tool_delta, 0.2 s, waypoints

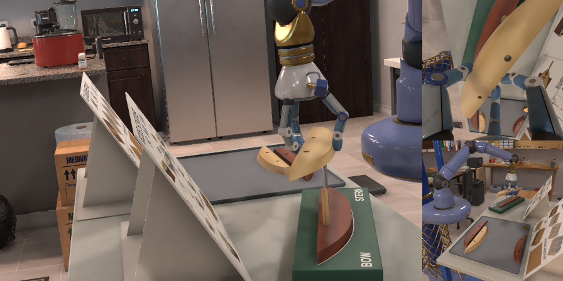R 149 282 1129, 8 100 1, -96 7 27, 44, tips 0 -47 147, 13 16 142, -15 16 142. Base. Camera 441, -2 22 97, 100 9 0

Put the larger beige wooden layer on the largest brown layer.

R537475504500500488485t500531492i502480496m498481496 B500500500
